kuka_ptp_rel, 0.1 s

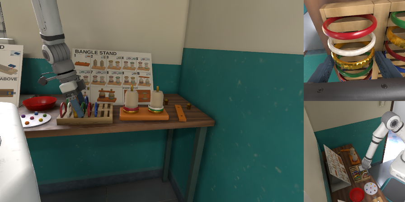R joints -56 41 121 -48 24 130, 366 334 47, 27 -15 -95, 47 88 0, 77. Torso joints 489. Base. Camera 164 -290 302, 64 70 -32, 75 -66 7

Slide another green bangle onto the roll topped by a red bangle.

PTP_REL {A1 0.00, A2 0.06, A3 -0.01, A4 -0.07, A5 -0.03, A6 0.08}
